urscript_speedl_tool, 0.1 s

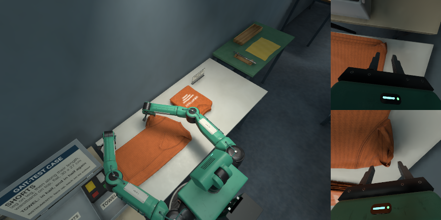R -192 1356 880, 0 96 27, -98 -5 18, 70. L -506 1364 544, -20 97 -17, -64 0 77, 36. Base. Camera 2240, -3 82 56, 100 4 0

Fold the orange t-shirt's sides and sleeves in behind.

speedl(in_tool([-0.003, 0.007, 0.043, 0.00, 0.00, 0.00]), a=5) # right
rq_move(82) # right
speedl(in_tool([-0.002, -0.006, 0.054, 0.00, 0.00, 0.00]), a=5) # left
rq_move(172) # left
set_base([0.000, 0.000, 0.00])
